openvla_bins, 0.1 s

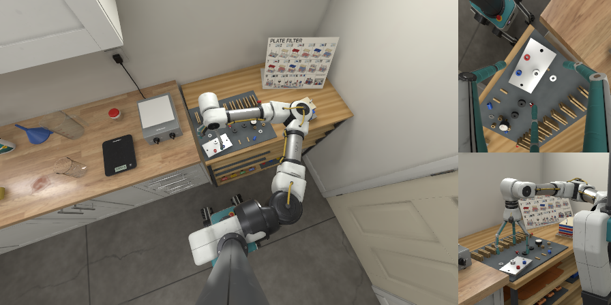R -79 -85 956, 1 36 93, -49 -81 32, 140, tips 0 -77 200, 66 38 200, -66 38 200. Base. Camera 971, 0 -36 -93

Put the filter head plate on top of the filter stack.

128 129 132 128 128 128 204 128 128 128 128 128 128 128 128 128 128 128 128
